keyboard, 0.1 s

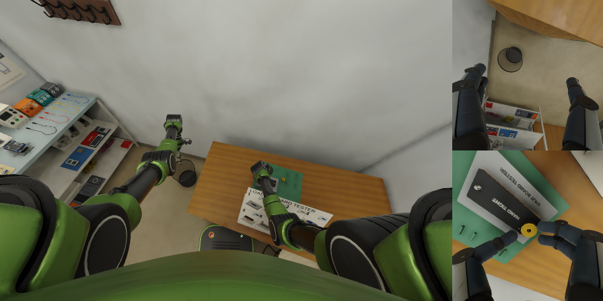R 247 997 378, 0 100 0, -89 0 -45, 28, tips 0 -23 129, 12 22 131, -12 22 130. L -287 857 502, 0 100 0, -3 0 -100, 126, tips 0 75 145, 12 -74 147, -12 -74 147. Base. Camera 1049, 0 86 52, 100 0 0

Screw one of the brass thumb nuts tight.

R> x1
